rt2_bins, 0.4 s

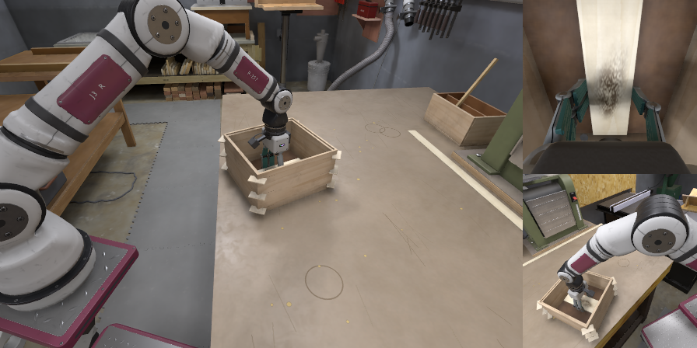R 740 -356 905, 0 0 -100, -75 -66 0, 69. Camera 49 -494 1430, 77 20 -61, 25 -97 0

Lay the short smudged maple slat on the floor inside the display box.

0 128 128 127 128 128 128 76
